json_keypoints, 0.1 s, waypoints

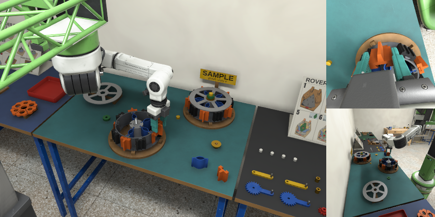R 603 -140 148, 0 -1 -100, -96 29 -1, 45. Base. Camera -287 -543 984, 73 32 -60, 40 -92 0
{"arm": {"points": [602.4, -138.9, 267.9, 634.1, -149.0, 148.1, 571.9, -130.2, 147.7]}, "base": [0.0, 0.0, 0.000]}

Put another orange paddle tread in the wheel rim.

{"arm": {"points": [603.1, -123.7, 265.7, 628.4, -132.1, 145.7, 578.1, -115.2, 145.7]}, "base": [-0.1, 0.3, 0.000]}
